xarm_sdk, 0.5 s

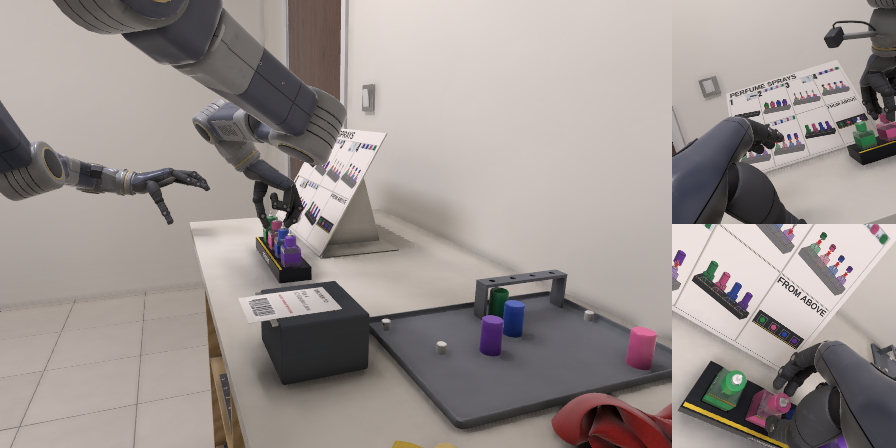R 556 -85 921, 0 0 -100, 62 -78 0, 28, tips 14 25 124, 24 68 125, 7 68 125, -10 39 62, -22 40 56. L 604 200 929, 16 -73 -66, -57 48 -66, 96, tips 15 12 123, 21 -106 124, 4 -106 125, -13 -107 122, -28 -104 102. Base. Camera -263 -584 1149, 89 39 -24, 41 -91 1
right.set_servo_cartesian([556.0, -84.6, 921.4, 179.9, 0.0, 38.4])
right.set_gripper_position(244)
right.move_thumb(14.5, 25.4, 124.4)
right.move_index(24.3, 67.7, 124.9)
right.move_middle(6.5, 68.2, 124.8)
right.move_ring(-9.5, 39.4, 62.5)
right.move_little(-22.0, 40.0, 55.8)
left.set_servo_cartesian([604.3, 199.8, 928.5, -134.9, -20.2, -149.0])
left.set_gripper_position(850)
left.move_thumb(15.1, 12.0, 123.1)
left.move_index(21.1, -105.7, 124.2)
left.move_middle(4.0, -106.2, 125.3)
left.move_ring(-12.5, -106.9, 121.5)
left.move_little(-28.1, -104.4, 102.2)
base.move(0.0, 0.0, 0.0)

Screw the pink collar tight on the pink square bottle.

right.set_servo_cartesian([553.5, -84.8, 921.6, 180.1, -0.5, 100.6])
right.set_gripper_position(242)
right.move_thumb(14.6, 25.4, 124.5)
right.move_index(24.2, 67.8, 124.9)
right.move_middle(6.5, 68.3, 124.8)
right.move_ring(-9.5, 40.3, 65.2)
right.move_little(-21.8, 39.7, 58.7)
left.set_servo_cartesian([604.2, 198.9, 928.8, -135.0, -20.1, -149.0])
base.move(0.0, 0.1, 0.0)
